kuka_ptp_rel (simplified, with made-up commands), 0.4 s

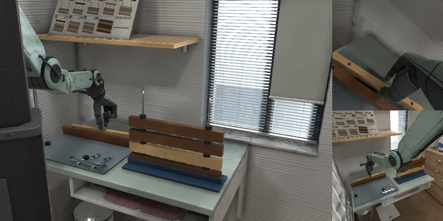R joints 33 31 50 -7 -49 14, 656 -367 812, -5 5 -100, 73 -68 -7, 10, tips 20 36 149, 21 77 150, 8 52 90, -13 49 80. Torso joints 751. Base. Camera -745 -152 1342, 89 -33 -31, -34 -94 1

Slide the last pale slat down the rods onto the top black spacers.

PTP_REL {A1 -0.05, A2 1.61, A3 -6.79, A4 -0.72, A5 5.13, A6 1.03}
GRIP(0.0)
SET_thumb({thumb_x -0.1, thumb_y 5.9, thumb_z 0.0})
SET_index({index_x -0.1, index_y -3.8, index_z -0.6})
